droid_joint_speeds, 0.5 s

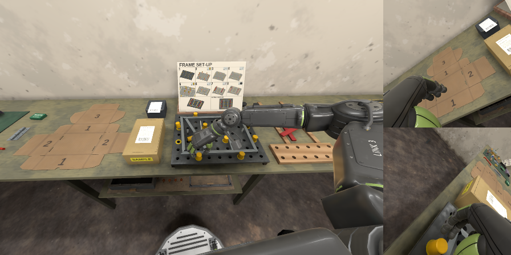R joints 92 49 -109 109 112 -41 -48, 416 -107 901, 6 3 -100, -2 100 3, 35, tips 15 22 124, 24 72 125, 6 72 125, -10 41 63, -22 40 58. L joints 74 108 -35 120 104 -86 20, 303 431 1178, 0 0 -100, -100 0 0, 96, tips 15 12 123, 21 -106 124, 4 -106 125, -13 -107 122, -28 -104 102. Torso joints 419. Base. Head -10 45. Camera 101 -13 1390, 70 -12 -71, -18 -98 0

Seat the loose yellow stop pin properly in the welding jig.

[0.28, 0.01, -0.18, 0.05, -0.27, 0.11, 0.80, 0.64, 0.000, 0.000, 0.000, 0.000, 0.000, 0.000, 0.000, 0.000, 0.000, 0.000, 0.000, 0.005, 0.002, -0.002, 0.003, 0.00, 0.00, 0.00, 0.00, 0.00, 0.00, 0.00, 0.00, 0.000, 0.000, 0.000, 0.000, 0.000, 0.000, 0.000, 0.000, 0.000, 0.000, 0.000, 0.000, 0.000, 0.000, 0.000, 0.001, 0.000, 0.000, 0.000, 0.00, 0.00]
